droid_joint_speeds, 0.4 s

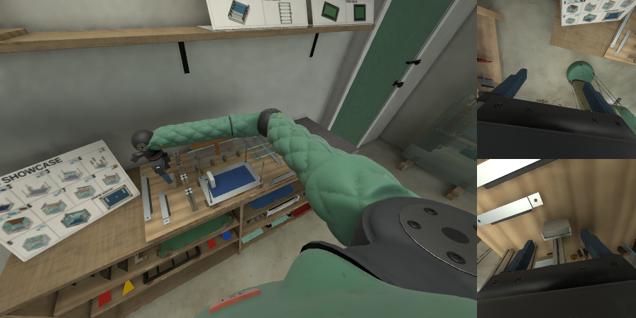R joints 76 22 -89 97 -105 95 -10, 738 37 957, -1 -14 -99, 100 -8 0, 90. L joints 24 113 -2 114 119 -102 21, 495 601 1435, 0 0 -100, 0 -100 0, 110. Torso joints 775. Base. Head -27 43. Camera 135 -32 1539, 64 -33 -69, -45 -89 1

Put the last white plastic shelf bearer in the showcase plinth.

[-0.03, 0.00, -0.02, -0.01, -0.03, -0.03, -0.01, 0.18, -0.01, 0.00, 0.01, 0.00, 0.00, 0.00, 0.00, 0.00, 0.000, 0.000, 0.000, 0.000, 0.00, 0.00]
